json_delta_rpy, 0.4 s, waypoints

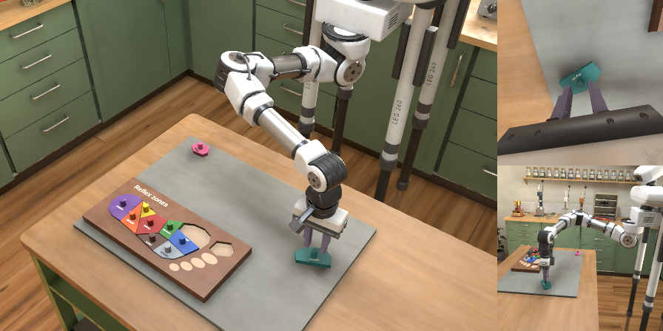R 701 221 64, 1 1 -100, 12 -99 0, 30. Base. Camera 1407 553 1000, -59 -44 -67, -60 80 1

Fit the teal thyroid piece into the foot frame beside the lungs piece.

{"arm": {"position": {"x": 0.4, "y": -0.1, "z": -25.6}, "rotation": {"roll": 0.1, "pitch": 0.0, "yaw": 0.0}}, "base": {"forward": 0.1, "left": 0.0, "turn_left": 0.0}}
